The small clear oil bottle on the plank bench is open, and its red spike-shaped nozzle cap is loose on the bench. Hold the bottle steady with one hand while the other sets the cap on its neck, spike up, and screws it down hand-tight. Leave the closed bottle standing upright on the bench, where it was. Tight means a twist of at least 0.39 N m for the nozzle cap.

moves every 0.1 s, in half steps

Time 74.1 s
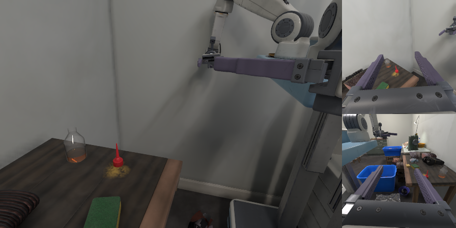C523 R542527448478507403403513522080e567452494 L525510321440507580580506560080e569434288

hold
R500504500 L500504500
R500516500e500516500 L500516500e500516500
R500534500e500534500 L500534500e500534500
R500552500e498552501 L500552500e499552498
R500562500e499562502 L500562500e498562494
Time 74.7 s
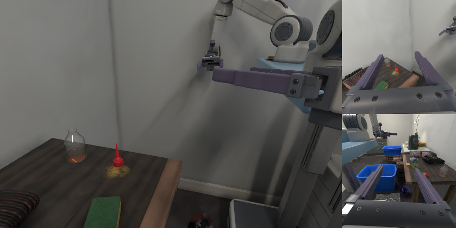C523 R542531448478507403403513522080e567457495 L525513321440507580580506560080e569439288

R500564500e499562502 L500564500e498562494
R500562500e499560502 L500562500e499560496
R500556500e500556500 L500558500e499556498
R500554500e500554500 L500554500e500554500
R500554500e500554500 L500552500e500554500
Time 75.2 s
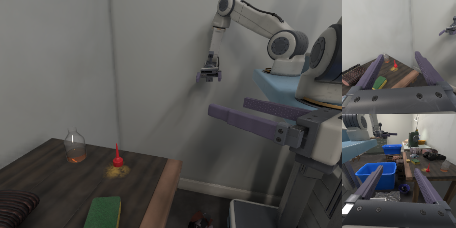C523 R542545448478507403403513522080e567469495 L525527321440507580580506560080e569452287

R500550500e500552500 L500550500e501550502
R500540500e503542495 L500540500e503542510
R500524500e505526495 L500524500e503528510
hold
hold
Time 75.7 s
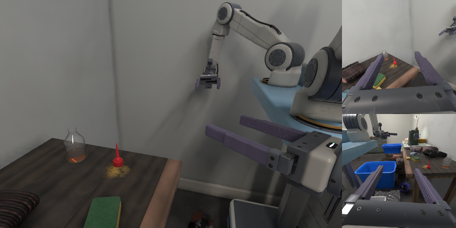C523 R542552448478507403403513522080e567477494 L525534321440507580580506560080e569459288

hold
hold
R483506490504504499500 L496506507493504496500
R463510479506508498500 L490512515487508489500
R441516466510512497500 L480516526476514482500
R427520460512514497500 L475520530473518476500
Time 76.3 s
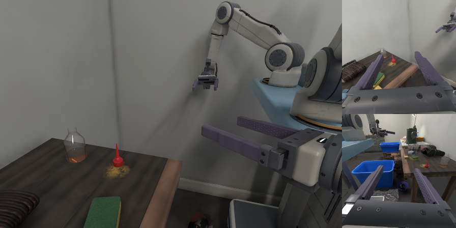C523 R537554446475510404404513526080e565476492 L524536323444515581582505556080e568457292

R417522454514516496500 L474522534468522475500
R410522452514518496500 L472524535468524474500
R408522451514520496500 L470524535466524474500
R405522449512522497500 L468524536466522474500
R405522449512522499500 L467524538464518475500
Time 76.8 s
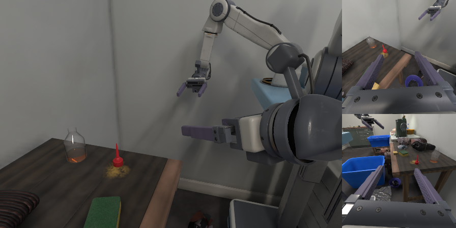C523 R519558435464519409409513539080e555475482 L518541330463543582591500541080e561449306

R405522449510522499500 L465526539463516477497
R406522451510522499500 L463526539461514478500
R406522451510522499500 L461526540459512480500
R406522451510524499500 L455526541455508481500
R406522451508524500500 L452526544454504484500
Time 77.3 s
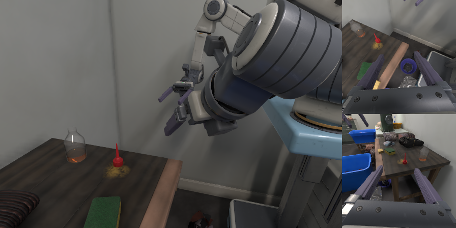C523 R499563425451526417416510553080e546475469 L510546339480569569595495532077e557443321

R406522451509524502500 L447528548455500485500
R406522451507524502500 L443528551454496490497
R406520451507524502500 L436530555455494494500
R406520451505524503500 L429530559453490496500
R406520451505524503500 L418532566455484502500
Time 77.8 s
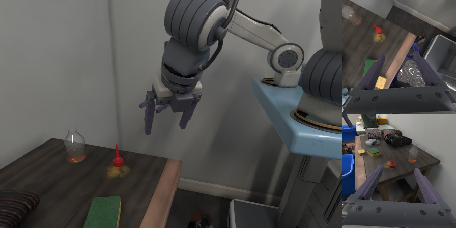C523 R480567415438529427425506566080e539478455 L498553349486590542594499535074e555441336

R406518451505524505500 L412534574458478505497
R406518453504524505500 L406534580464474512500
R406520453504522505500 L401534585471472516500
R408522453502522506500 L400536588478470516500
R410526450502520506500 L402540583484468511494
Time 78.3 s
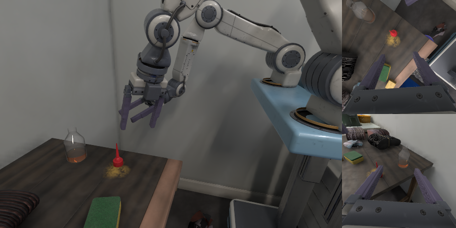C523 R460571405426529439437502577080e533484441 L478560366475596514586515549071e545446350

R414532451502516506500 L418550564488470495500
R416538452500512506500 L436558540492474477497
R424546457500508506500 L451562519492478465500
R433548458497506505500 L461562511491482461500
R445544465 L469552507492486465500
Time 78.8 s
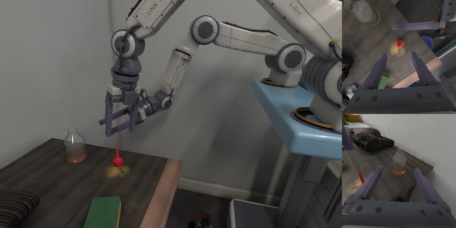C523 R444579395420526445443500582080e528498431 L465571375487599503578508562062e528462359

R460536474499502502500 L477540506495488472500
R475522484 L486522502
L494510502498496492497
L500502500499500498497
L500500500
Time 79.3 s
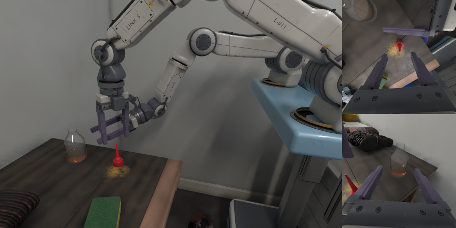C523 R438584391420524446444500583080e527506429 L462577375500600500575500566059e520471361

hold
hold
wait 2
L501520502500500500497
L501544502
L499570504500500500495
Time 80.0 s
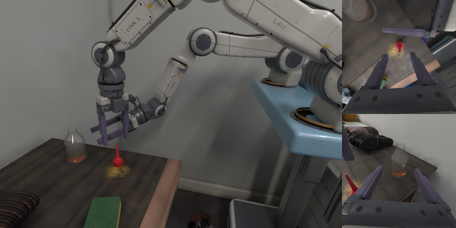C523 R438584391420524446444500583080e527506429 L462579376500600500575500566056e520473361

L500584506500500500491
L499582504
L501576504500500500497
L501562502
L500550500
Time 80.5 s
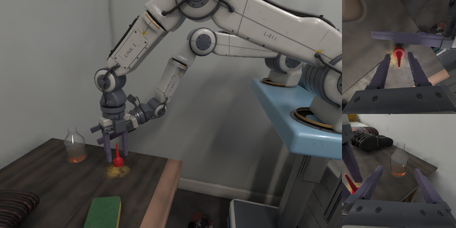C523 R438584391420524446444500583080e527506429 L462595376500600500575500566044e514483363

L500530500
L500516500
hold
L500500500500500500476
hold
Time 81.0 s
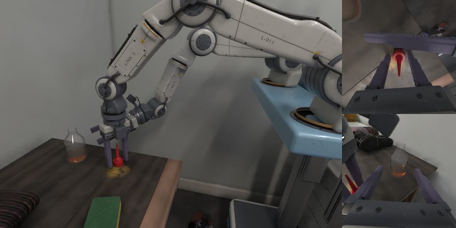C523 R438584391420524446444500583080e527506429 L461599376500600500575500566038e513485363

hold
hold
L500500500
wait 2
L498476501500496500500
L496448501500492500500
L494414500500486500500
